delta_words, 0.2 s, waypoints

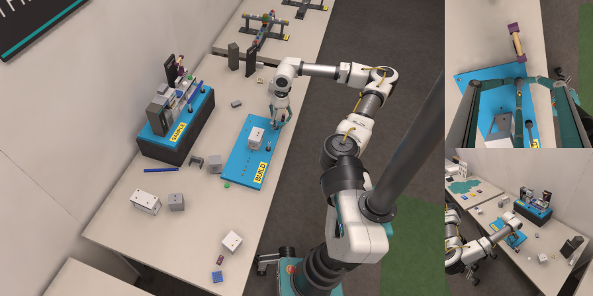R 229 1042 918, 2 100 0, 44 -1 -90, 25, tips 0 -19 199, 16 10 199, -16 9 199. Base. Camera 1084, -2 80 60, 100 3 0

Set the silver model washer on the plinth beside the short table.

R up 9 open 1t500500500i500500500m500500500 B500500500
